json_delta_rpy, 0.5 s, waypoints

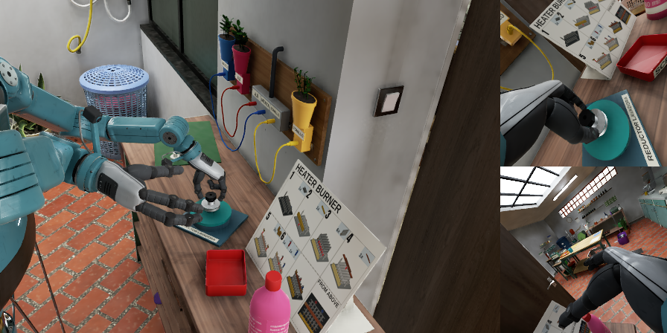R 507 -108 449, 92 30 -25, 31 -95 -3, 96, tips 15 -12 123, 21 106 124, 4 106 125. L 541 341 101, 0 1 -100, -99 17 0, 27, tips 15 -18 124, 15 -76 126, 7 -44 74. Base. Camera 559 -697 877, 7 84 -54, 100 -6 5

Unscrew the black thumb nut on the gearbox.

{"right": {"position": {"x": 0.4, "y": 0.1, "z": 0.0}}, "left": {"position": {"x": 1.3, "y": 0.8, "z": 1.6}, "rotation": {"roll": -0.5, "pitch": -0.3, "yaw": -57.2}, "thumb": {"thumb_x": -0.1, "thumb_y": 0.1, "thumb_z": 0.0}, "index": {"index_x": 0.0, "index_y": -0.2, "index_z": 0.0}, "middle": {"middle_x": 0.0, "middle_y": 0.0, "middle_z": -0.4}}, "base": {"forward": 0.0, "left": 0.1, "turn_left": 0.0}}
